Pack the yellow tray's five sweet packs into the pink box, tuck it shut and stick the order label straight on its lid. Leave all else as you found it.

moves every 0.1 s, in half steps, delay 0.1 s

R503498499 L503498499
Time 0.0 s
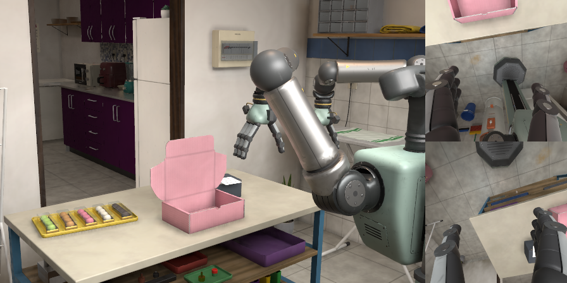C512 R599598679500600500410500456126t500425645i523574647m500574647r477574647e667525640 L538586613500600501590500544126t500576645i523426647m500426647r477426647e535521538

R503496499 L503496499
R504488497e497490501 L504488497e500488504
R504478497e498478504 L504476497e498476504
R504466497e498468504 L504466497e498466504
R503458499e496462500 L503458499e502460505
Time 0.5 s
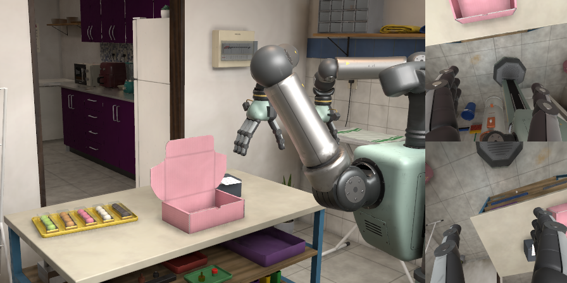C512 R599594679500600500410500456126t500425645i523574647m500574647r477574647e667521640 L539581613500600500590500544126t500576645i523426647m500426647r477426647e535516538

R503448499e493458496 L503448499e506456506
R503448499e493458496 L503446499e506456506
R501452498e494458499 L503452499e503456504
R501456498e496460500 L501456498e503456504
R503456499e497460501 L501456498e502458505
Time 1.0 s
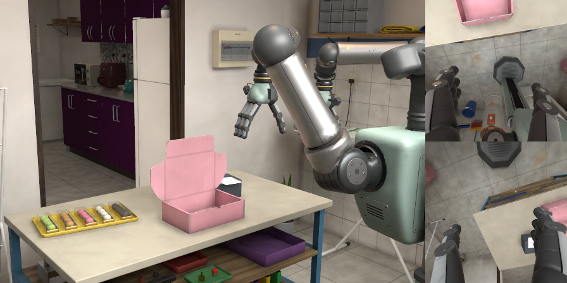C512 R599579679500600500410500456126t500425645i523574647m500574647r477574647e666509639 L538567613500600500590500544126t500576645i523426647m500426647r477426647e537504538

R503460499e498460504 L503458499e498460504
R504460497e498460504 L504460497e498460504
R504458497e497460501 L504458497e500458504
R504456497e496460500 L503456499e502458505
R503456499e496462500 L503456499e502458505
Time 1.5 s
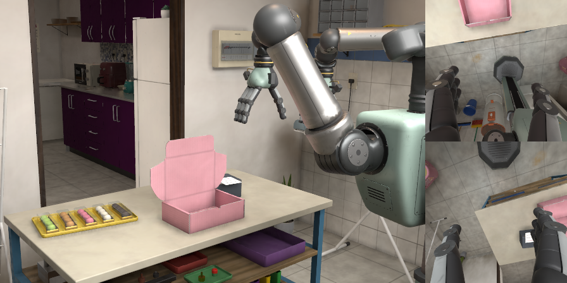C512 R599569679500600500410500456126t500425645i523574647m500574647r477574647e666497639 L538556613500600500590500544126t500576645i523426647m500426647r477426647e537492538

R503456499e495462502 L503456499e500460504
R503460499e496462503 L504460497e500460504
R503460499e497462501 L504458497e500460504
R504460497e496462503 L504460497e498460504
R504456497e497460501 L503458499e500458504
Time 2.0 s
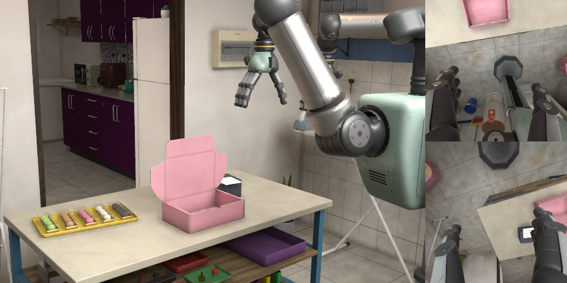C512 R599556679500600500410500456126t500425645i523574647m500574647r477574647e666486639 L538544613500600500590500544126t500576645i523426647m500426647r477426647e536481538

R504458497e497460501 L503456499e500458504
R503462499e496462503 L503460499e497460505
R503468499e500464509 L503468499e493464505
R504478497e500474509 L504478497e491474504
Le495488504
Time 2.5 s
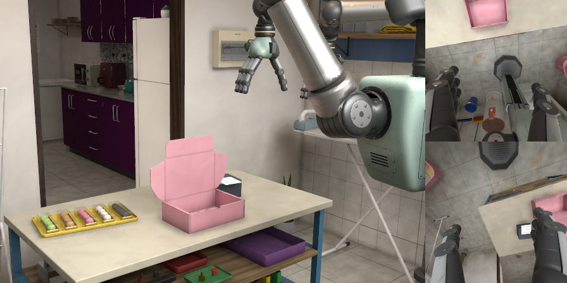C512 R599548679500600500410500456126t500425645i523574647m500574647r477574647e667476640 L538536613500600501590500544126t500576645i523426647m500426647r477426647e535471538

hold
R503498499
L503496499
hold
hold
B501503499
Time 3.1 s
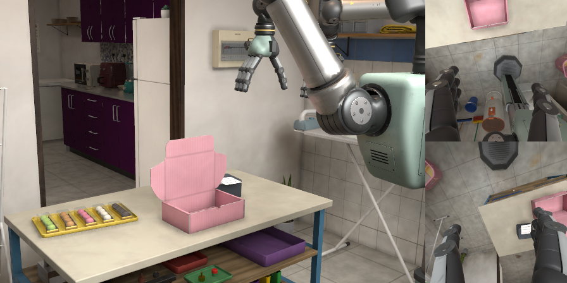C512 R599548679500600500410500456126t500425645i523574647m500574647r477574647e667476640 L538536614500600500590500544126t500576645i523426647m500426647r477426647e535471538

B502510496
B503519492
B505528489
B507536487
B509543484
